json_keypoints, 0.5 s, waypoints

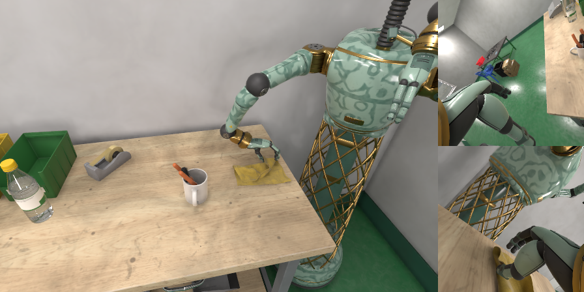R 228 -227 852, -18 42 -89, -35 82 45, 35, tips 12 16 105, 17 63 105, 3 64 106. L 326 73 1216, 0 0 -100, -100 0 0, 81, tips 13 10 103, 18 -89 104, 3 -89 105. Camera 963 15 1495, -66 -43 -62, -55 84 1
{"right": {"points": [249.4, -276.9, 958.9, 237.7, -249.5, 839.5, 218.6, -204.6, 864.2], "thumb": [12.4, 15.9, 104.5], "index": [17.4, 62.9, 105.2], "middle": [3.4, 63.6, 105.6]}, "left": {"points": [325.9, 72.4, 1335.9, 275.3, 72.5, 1216.0, 375.9, 72.6, 1215.8], "thumb": [12.7, 10.3, 103.3], "index": [17.8, -89.0, 104.3], "middle": [3.5, -89.5, 105.3]}}

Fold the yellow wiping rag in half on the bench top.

{"right": {"points": [251.0, -280.2, 957.0, 237.0, -247.4, 840.6, 222.4, -213.0, 859.5], "thumb": [12.5, 23.2, 104.6], "index": [17.4, 56.2, 105.2], "middle": [3.4, 55.2, 105.6]}, "left": {"points": [325.8, 71.9, 1336.0, 275.2, 72.1, 1216.1, 375.8, 72.2, 1215.8]}}
